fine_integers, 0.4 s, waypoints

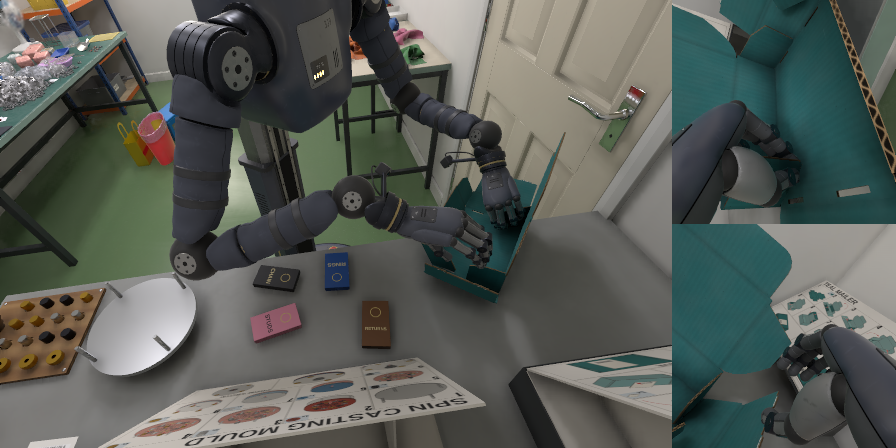R 492 -159 165, 52 13 -84, 82 21 54, 45, tips 16 19 124, 21 79 125, 4 79 125, -12 80 122, -28 82 109. L 537 101 19, 46 2 -89, -26 96 -12, 0, tips 15 -36 124, 21 -50 124, 7 -47 124, -12 -49 120, -27 -50 108. Base. Camera 528 -569 634, -42 56 -71, 85 53 -9
49168,-15920,16458,16733,21528,6236,4520,1560,1879,12389,2114,7856,12510,410,7942,12504,-1235,8030,12193,-2765,8230,10934,53663,10090,1870,-3855,26330,-737,0,1496,-3634,12375,2116,-4974,12376,747,-4719,12363,-1184,-4885,11972,-2724,-5022,10828,0,0,0

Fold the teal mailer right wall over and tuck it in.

53472,-12920,13936,16279,20875,7192,5068,1460,1379,12389,2114,7956,12510,410,8042,12504,-1238,7997,12191,-2759,8213,10936,53358,9931,438,-3787,26567,-676,0,2016,-7256,10467,1936,-3445,11561,526,-3991,11942,-1181,-4912,11967,-2730,-4992,10862,-3,-1,-3
